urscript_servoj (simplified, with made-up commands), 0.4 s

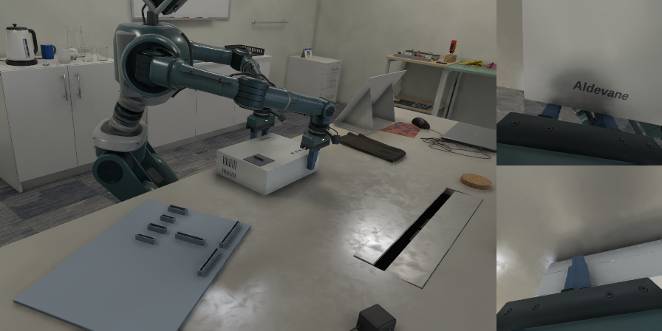R joints 84 29 -101 62 -84 76 81, 574 -209 46, -4 5 -100, -75 -66 -1, 0. L joints 84 8 -102 89 85 -79 34, 415 -25 45, -2 3 -100, -74 -67 -1, 50. Torso joints 330. Base. Camera 181 -1444 578, 13 91 -40, 99 -11 7
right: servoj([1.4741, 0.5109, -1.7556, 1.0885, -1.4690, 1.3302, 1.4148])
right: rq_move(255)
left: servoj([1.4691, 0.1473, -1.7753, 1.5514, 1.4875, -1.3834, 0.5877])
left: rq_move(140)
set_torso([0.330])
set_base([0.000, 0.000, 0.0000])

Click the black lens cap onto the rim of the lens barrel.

right: servoj([1.4638, 0.4942, -1.7438, 1.0614, -1.4343, 1.3437, 1.3832])
right: rq_move(254)
left: servoj([1.4624, 0.1554, -1.7733, 1.5619, 1.4647, -1.3515, 0.5968])
left: rq_move(163)
set_torso([0.329])
set_base([0.000, 0.000, -0.0002])
